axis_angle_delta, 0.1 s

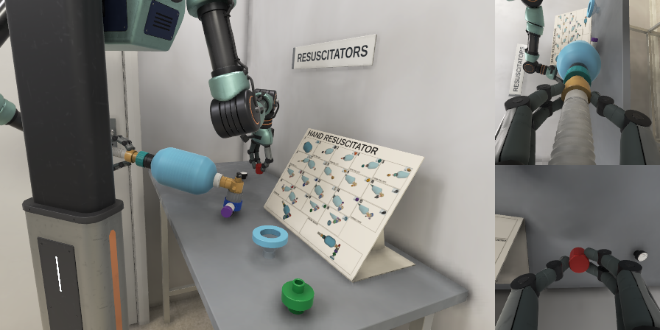R 405 -293 118, 18 6 -98, 58 80 15, 18, tips 0 -18 145, 12 17 146, -12 17 146. L 195 100 153, 24 -96 -15, -14 12 -98, 31, tips 0 25 144, 12 -24 146, -12 -24 145. Base. Camera -614 -578 396, 92 30 -25, 32 -95 4

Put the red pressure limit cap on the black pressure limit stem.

right position: -1.1 0.5 1.2; rotation: -0.10 -0.19 0.98 20.5; gripper: 0.2; thumb: 0.0 1.8 -0.8; index: 0.0 -1.6 -0.6; middle: 0.0 -1.4 -0.5
left position: 0.0 0.0 0.0; rotation: -0.94 -0.09 0.34 0.1; gripper: 1.7; thumb: 0.0 -3.8 -2.0; index: 0.0 3.4 -1.6; middle: 0.0 3.2 -1.5
base: 0.0 0.0 0.0
